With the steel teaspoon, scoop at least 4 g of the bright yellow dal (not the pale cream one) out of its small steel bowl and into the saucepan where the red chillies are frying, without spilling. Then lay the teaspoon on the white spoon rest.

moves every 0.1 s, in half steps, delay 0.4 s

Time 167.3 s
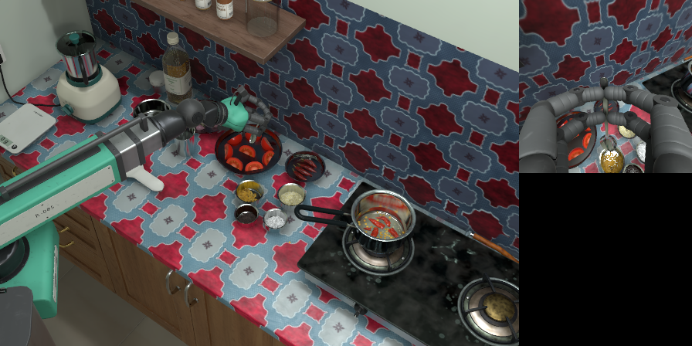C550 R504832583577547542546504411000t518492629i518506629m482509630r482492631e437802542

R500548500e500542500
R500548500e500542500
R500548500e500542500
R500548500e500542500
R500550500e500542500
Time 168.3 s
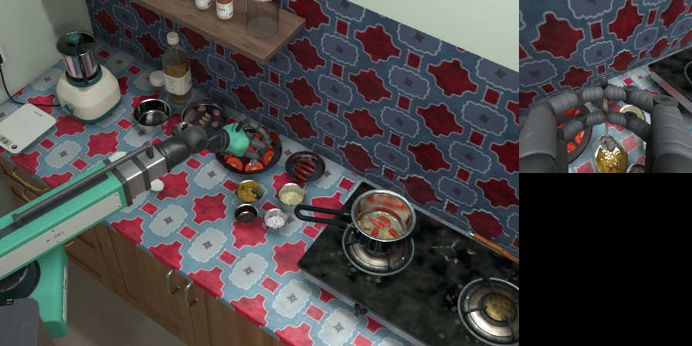C550 R504857583577548542546504411000t518492629i518506629m482509630r482492631e437827542

R500548500e500542500
R500544500e498542500
R500536500e496542498
R500526500e498530498
R500514500e498514500
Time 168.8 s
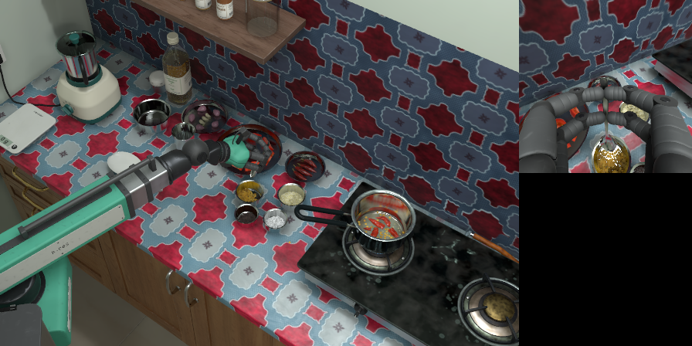C550 R504869583577548542546504411000t518492629i518506629m482509630r482492631e437840542

hold
hold
R506516504494500508500
R514534508490500516500
R520548512486502524500
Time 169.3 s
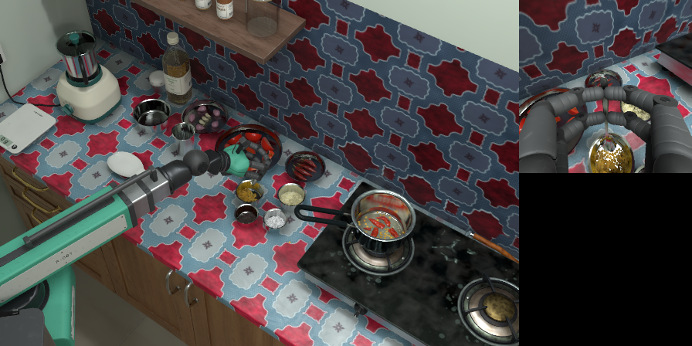C550 R505878583578546543546504411000t518492629i518506629m482509630r482492631e437849542

R522554512484502530500
R520554510484500530500
R516548508484500530500
R510540506486500526500
R508532504488500520500
